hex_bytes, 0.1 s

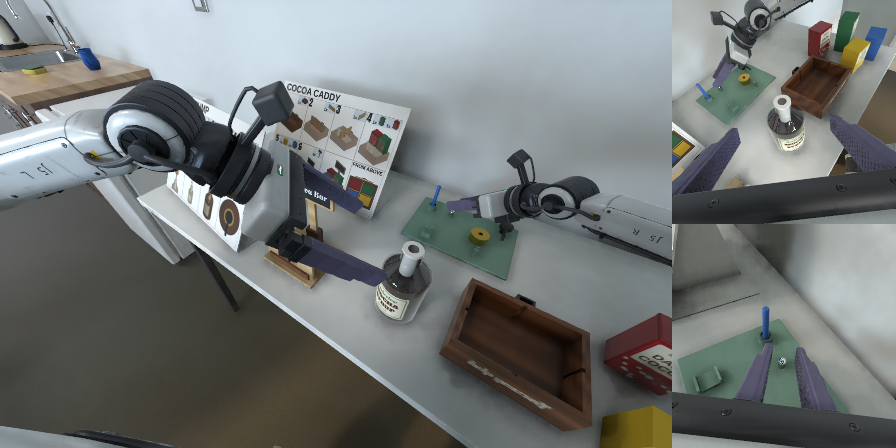R 330 431 514, -23 66 72, 95 0 30, 32. L 38 263 243, 75 66 10, 13 0 -99, 128. Camera 491, 0 70 71, 100 0 0

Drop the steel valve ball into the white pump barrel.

7F480481A800800800C00800800800800800800000
